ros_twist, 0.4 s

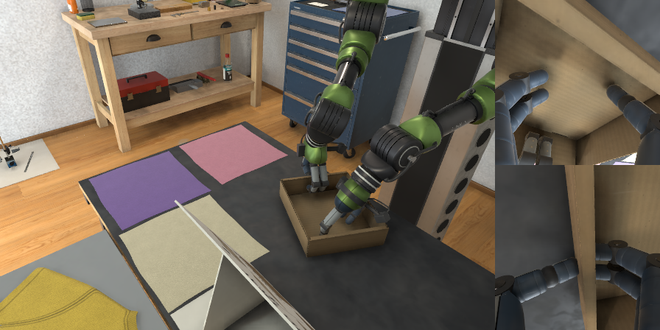R 422 -11 14, 5 13 -99, 32 94 14, 2, tips 0 -5 123, 12 14 129, -12 14 130. L 466 133 22, 1 -26 -97, 99 15 -3, 64, tips 0 41 145, 12 -39 146, -12 -40 146. Base. Camera 962 540 617, -43 -70 -58, -86 51 1

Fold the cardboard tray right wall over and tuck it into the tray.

right_twist: {linear: {x: 0.000, y: -0.001, z: -0.002}, angular: {x: -0.13, y: 0.05, z: 0.00}}
right_gripper: {position: 0.000}
right_thumb: {thumb_x: 0.000, thumb_y: -0.006, thumb_z: 0.006}
right_index: {index_x: 0.000, index_y: 0.007, index_z: 0.005}
right_middle: {middle_x: 0.000, middle_y: 0.007, middle_z: 0.005}
left_twist: {linear: {x: 0.000, y: 0.000, z: 0.000}, angular: {x: 0.00, y: 0.00, z: 0.00}}
left_gripper: {position: 0.063}
left_thumb: {thumb_x: 0.000, thumb_y: 0.000, thumb_z: 0.000}
left_index: {index_x: 0.000, index_y: -0.004, index_z: -0.002}
left_middle: {middle_x: 0.000, middle_y: 0.000, middle_z: 0.000}
cmd_vel: {linear: {x: 0.000, y: 0.000}, angular: {z: 0.000}}
